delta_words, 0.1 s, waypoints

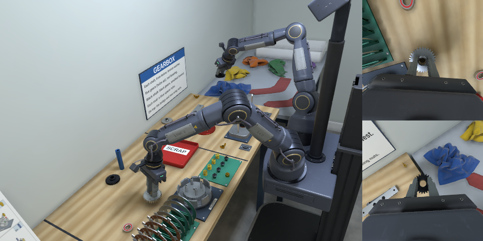R 177 671 1642, -28 83 48, 86 0 50, 25. L -184 811 824, -16 98 -12, -62 0 78, 24. Base. Camera 860, -4 52 86, 100 9 0

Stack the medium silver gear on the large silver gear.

R right 0 tipaway 0 close 24 L right 41 up 28 away 68 cw 5 close 23 B500500500
